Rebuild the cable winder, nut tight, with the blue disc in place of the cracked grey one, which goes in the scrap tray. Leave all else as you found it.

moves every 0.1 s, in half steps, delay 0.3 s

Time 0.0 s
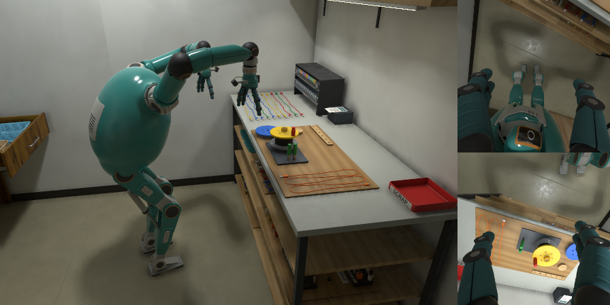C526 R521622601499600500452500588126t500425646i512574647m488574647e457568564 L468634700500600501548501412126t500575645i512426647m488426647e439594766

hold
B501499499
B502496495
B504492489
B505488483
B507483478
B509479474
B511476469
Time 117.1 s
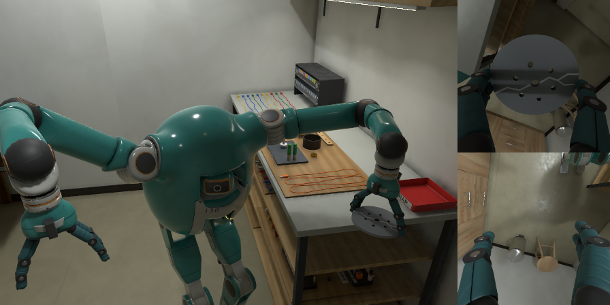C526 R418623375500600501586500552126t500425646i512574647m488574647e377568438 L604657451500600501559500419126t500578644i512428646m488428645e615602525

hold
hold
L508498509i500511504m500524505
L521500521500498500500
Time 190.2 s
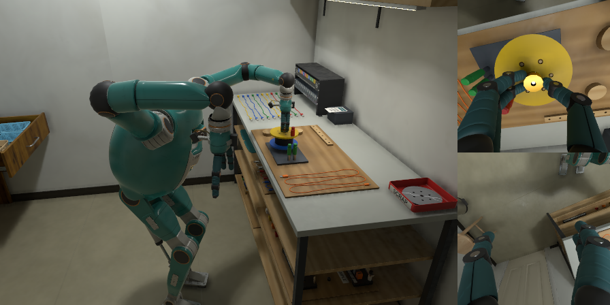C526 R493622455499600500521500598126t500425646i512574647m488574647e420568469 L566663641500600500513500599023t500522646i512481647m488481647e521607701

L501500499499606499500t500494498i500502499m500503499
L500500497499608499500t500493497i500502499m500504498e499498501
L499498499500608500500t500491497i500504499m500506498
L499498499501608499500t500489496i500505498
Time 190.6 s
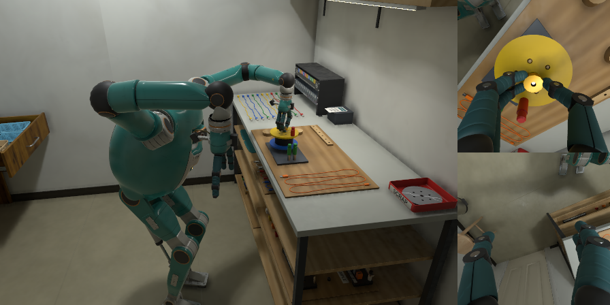C526 R493622455499600500521500598126t500425646i512574647m488574647e420568469 L566663641500600500569500572023t500521645i512482645m488480646e521607701

L499500499501608499500t500488496i500506498m500508498
L499498499500608500500
L499498499500608500500t500486495i500507498m500510497
L499498499500608500500e500498500
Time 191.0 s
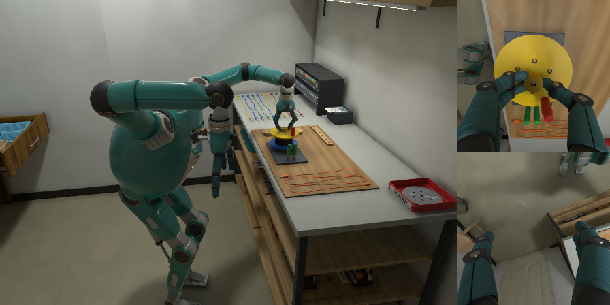C526 R493622455499600500521500598126t500425646i512574647m488574647e420568469 L566663641500600500600500501022t500521645i512483645m488480646e521607701

L497498500500608500500i500508498
L497498500500608500500
L497498500500608500500
L497498500500608500500
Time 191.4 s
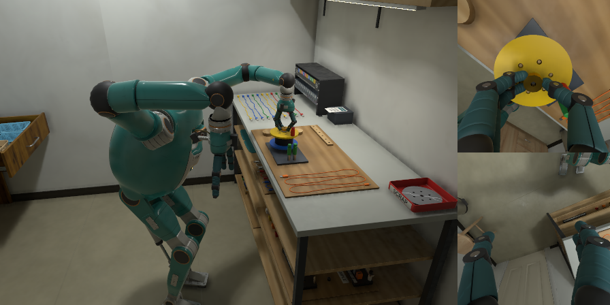C526 R493623455499600500521500598126t500425646i512574647m488574647e420568469 L566663641500600500571500430022t500521645i512483645m488481646e521608701

L497500500500608500500
L497500500500608500500e499496501
L497498500500608500500
L499498501500608500500
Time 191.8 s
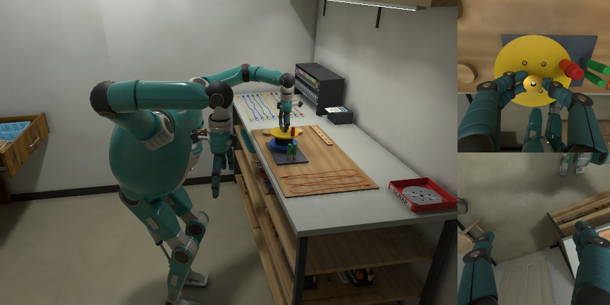C526 R493622455499600500521500598126t500425646i512574647m488574647e420568469 L566663641499600500499500400021t500521645i512483645m488481646e521609701

L499500501499608499500
L499498501499608499500
L499498501500608500500
L499500501500608500500
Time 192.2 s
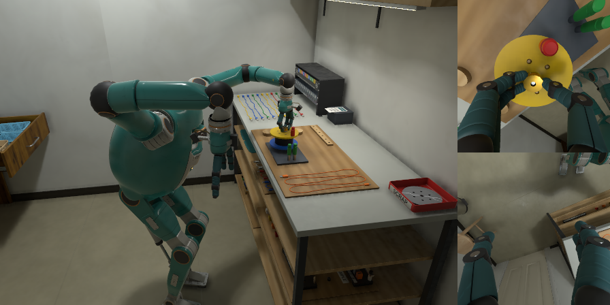C526 R493622455499600500521500598126t500425646i512574647m488574647e420568469 L566663640499600500428500430021t500520645i512483645m488481646e521609700

L500500500500608500500e499496501
L501498501501600499500
L501498501501562499500
L500500500500524500500
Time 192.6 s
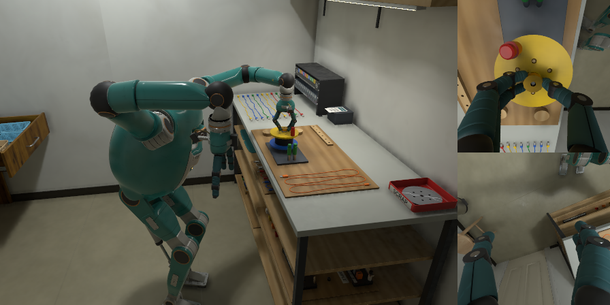C526 R493622455499600500521500598126t500425646i512574647m488574647e420568469 L566664640500600500400500503021t500520645i512483646m488481646e521610701

hold
hold
L500498500500492500500t500490497i500507498m500508498
L500496500500478500500t500497499i500502499m500503499
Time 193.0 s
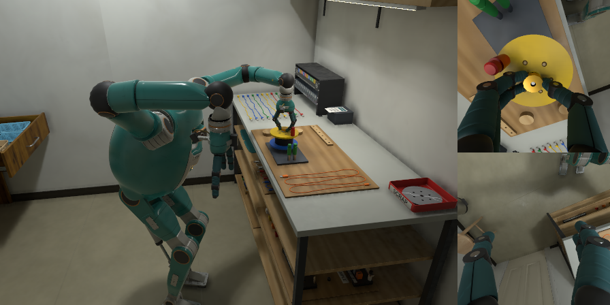C526 R493622455499600500521500598126t500425646i512574647m488574647e420568469 L565664641500600500408500540021t500520645i512483646m488481646e521609701

L501492501500442500500t500501500i500499500m500499500
L501488501500408500500t500502500i500498500m500498500
L500486500500392500500t500503500i500497500m500497500
L500490500499388501500t500503500i500496500m500495500
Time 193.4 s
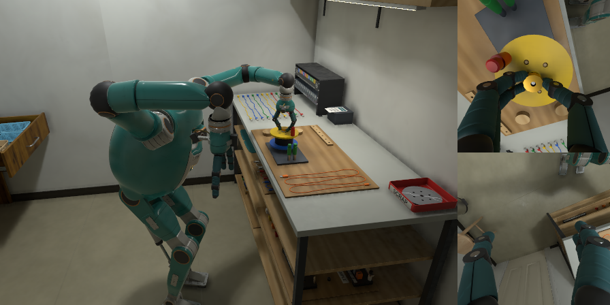C526 R493622455499600500521500598126t500425646i512574647m488574647e420568469 L565663640500600500406500533022t500521645i512483646m488480646e521609701

L500494500499388501500t500504500i500494500
L500498500500388500500m500496500e497492503
L500500500500388500500
L500500500500386500500
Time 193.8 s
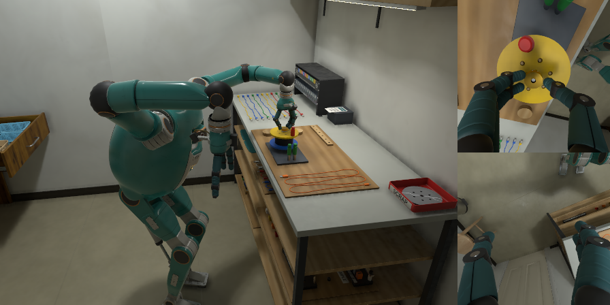C526 R493622455499600500521500598126t500425646i512574647m488574647e420568469 L566661641500600500413500451030t500525645i512478646m488476646e521609701

L500500500499386501500i500499500
L500500500499388501500
L500500500500388500500e499494501
L500500500500388500500
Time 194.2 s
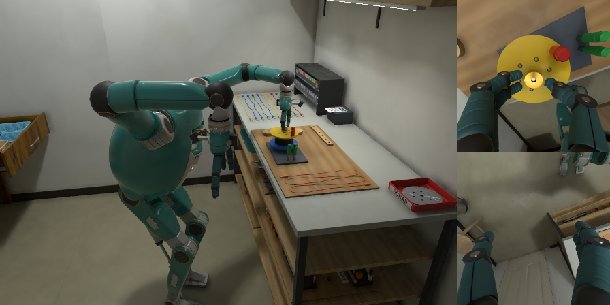C526 R493622455499600500521500598126t500425646i512574647m488574647e420568469 L566661641500600500477500403036t500528645i512474646m488474646e521608701

L500498500500388500500
L500498500499388501500
L500500500499388501500e500490497
L500500500500388500500
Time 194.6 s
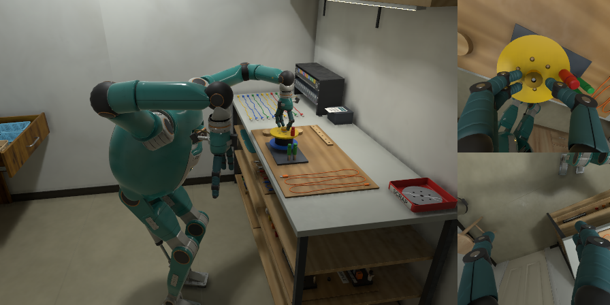C526 R493622455499600500521500598126t500425646i512574647m488574647e420568469 L566661641500600500556500417037t500528645i512474646m488473646e521607701

L501500499500388500500
L499504499500388503500
L500500500499386501500
L500502500500388500500
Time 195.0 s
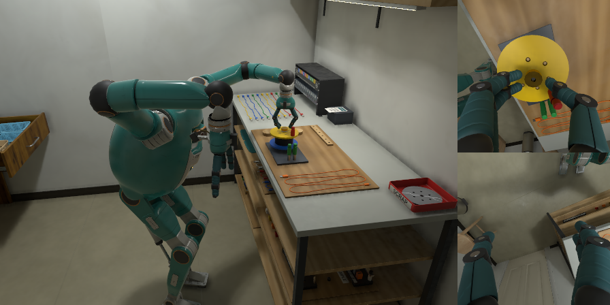C526 R493622455499600500521500598126t500425646i512574647m488574647e420567469 L566660641501600500599499485037t500528645i512474646m488473646e520605701

L499504501500388500500
L500508500500388500500
L501510501500388500500e499494501
L500512500499396501500
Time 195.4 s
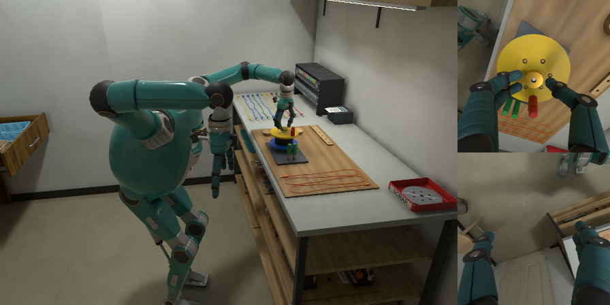C526 R493622455499600500521500598126t500425646i512574647m488574647e420567469 L566661641500600500584500555037t500528645i512474646m488473646e521606701

L500504500499434501500
L500500500500474500500
hold
hold
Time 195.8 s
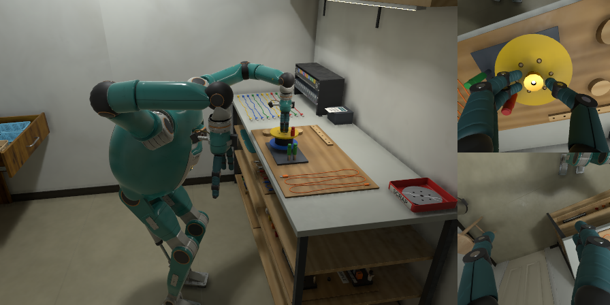C526 R493622455499600500521500598126t500425646i512574647m488574647e420568469 L566663641500600500512500599037t500528645i512474646m488473646e521605701

L500500500500502500500t500496500i500503500m500503500
L500500500500508500500t500489500i500511500m500511500
L500500500500530500500t500489500
L500500500500556500500t500498500i500500501m500501500
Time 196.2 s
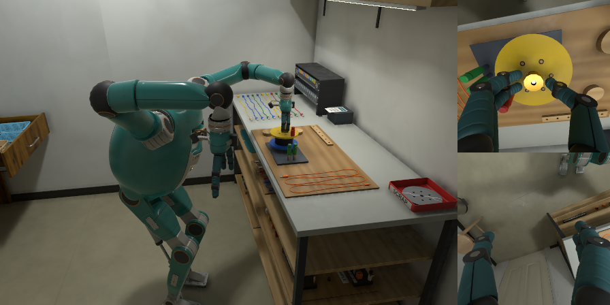C526 R493622455499600500521500598126t500425646i512574647m488574647e420568469 L566663641500600500507500600037t500527645i512474646m488473646e521605701

L501500499500582500500t500494497i500502499m500502499
L501502499500600500500t500482491i500510495m500511495
L499502499500606500500t500480490i500514494m500514494
L499500499500608500500t500480491i500513495m500515494e500498500
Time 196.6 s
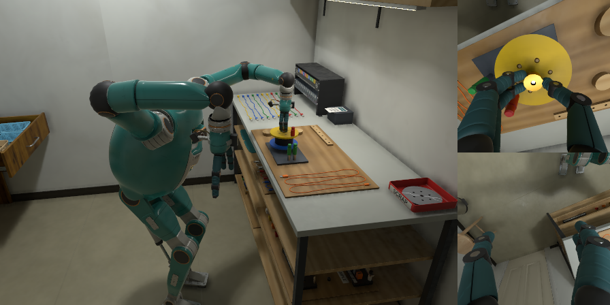C526 R493622455499600500521500598126t500425646i512574647m488574647e420568469 L566663641500600500535500594025t500522646i512480647m488479647e521606701

L499498499500608500500t500478490i500514495m500517494
L499498499500608500500t500475488i500516494m500518493
L499498499500608500500
L497498500501608499500t500474487i500518493m500520492
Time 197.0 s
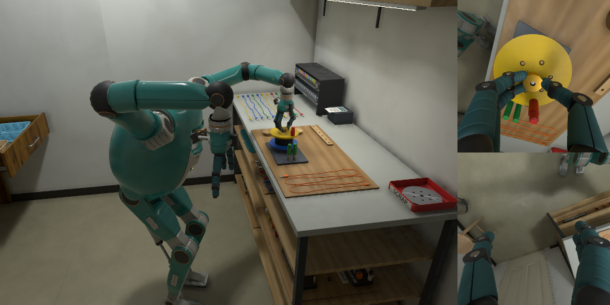C526 R493623455499600500521500598126t500425646i512574647m488574647e420568469 L566663641500600500591500542021t500519644i512482645m488481645e521606701

L497498500501610499500
L497498500500608500500e499498501
L497498500500608500500
L497498500500608500500
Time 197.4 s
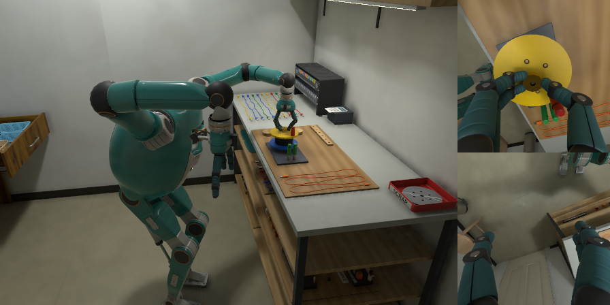C526 R493622455499600500521500598126t500425646i512574647m488574647e420568469 L566663641500600500593500464020t500519644i512482645m488481645e521607701

L499498501501608499500
L499498501501608499500
L499498501500608500500e499498501
L500498503500608500500
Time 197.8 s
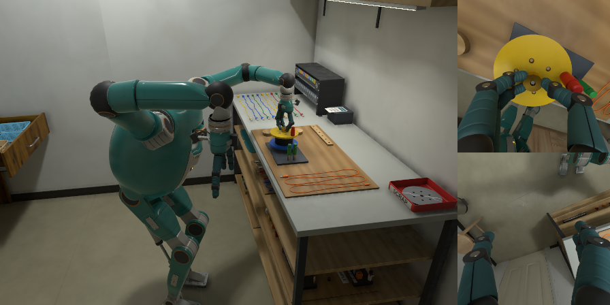C526 R493622455499600500521500598126t500425646i512574647m488574647e420568469 L566663640500600500540500408020t500519644i512482645m488481645e521608700

L500498503500608500500
L500498503500608500500
L500498503500608500500
L501498501501608499500e500496500
